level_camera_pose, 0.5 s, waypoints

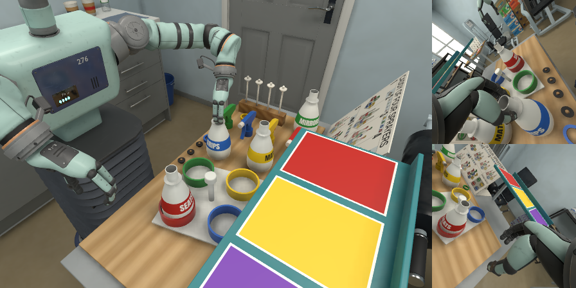R -217 353 281, 0 100 0, 96 0 -26, 48, tips 13 9 105, 20 70 105, 5 70 106. L 3 445 636, 0 100 0, 8 0 100, 22, tips 13 -21 105, 20 -57 105, 5 -53 106. Base. Camera 607, -1 66 76, 100 2 0
R446588320500600500596500474048t500500500i500500500m500500500 L501611409500600500508500600022t500500500i500500500m500500500 B500500500

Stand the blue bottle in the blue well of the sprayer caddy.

L501611409500600500508500600005t500492498i500503499m500503499
